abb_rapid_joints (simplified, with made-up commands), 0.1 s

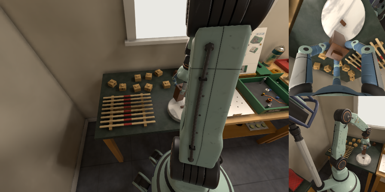R joints 66 12 120 14 44 -133, 154 -363 156, 1 -1 -100, 53 85 0, 47, tips 0 -30 146, 29 16 146, -29 16 146. Torso joints 220. Base. Head -52 51. Camera 22 151 681, 39 -49 -78, -79 -62 0
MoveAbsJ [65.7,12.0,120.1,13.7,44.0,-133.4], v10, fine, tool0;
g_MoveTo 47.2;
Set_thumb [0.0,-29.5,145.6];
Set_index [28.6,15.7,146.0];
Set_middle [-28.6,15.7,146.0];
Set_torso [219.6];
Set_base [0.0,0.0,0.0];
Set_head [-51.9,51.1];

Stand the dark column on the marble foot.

MoveAbsJ [66.0,9.3,124.0,13.8,43.2,-136.2], v200, fine, tool0;
g_MoveTo 32.7;
Set_thumb [0.0,-25.7,144.5];
Set_index [18.3,12.4,143.0];
Set_middle [-17.8,12.3,143.0];
Set_base [-0.1,0.0,0.0];
